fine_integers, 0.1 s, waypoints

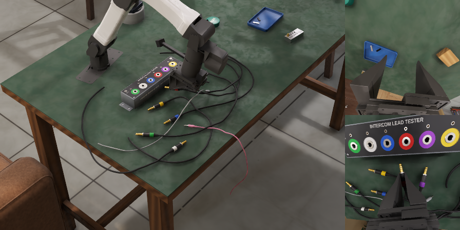R 361 -321 43, -22 -7 -97, 6 99 -8, 12. L 396 295 108, 0 -7 -100, -4 100 -7, 75. Camera 1075 -1524 1229, -37 63 -69, 87 49 -3
36120,-32122,4258,-1044,-29202,1118,1187,39606,29510,10826,-671,31379,-1067,7500

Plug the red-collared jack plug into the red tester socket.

34755,-31745,6258,-2347,-30874,2013,690,39606,29506,10827,-670,31379,-1067,7500
